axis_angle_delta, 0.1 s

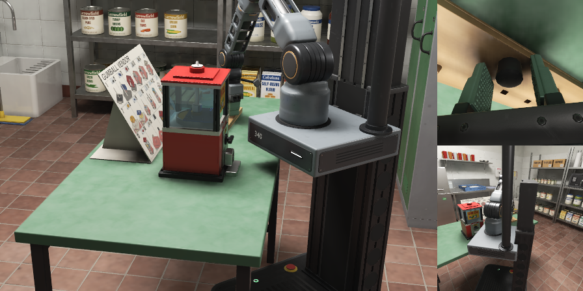R 5 -462 39, 0 0 -100, 6 100 0, 48. Base. Camera 1156 1261 718, -50 -78 -37, -84 53 2

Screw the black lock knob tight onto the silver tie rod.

position: 0.0 0.0 -0.5; gripper: 0.8
base: 0.0 0.0 0.0
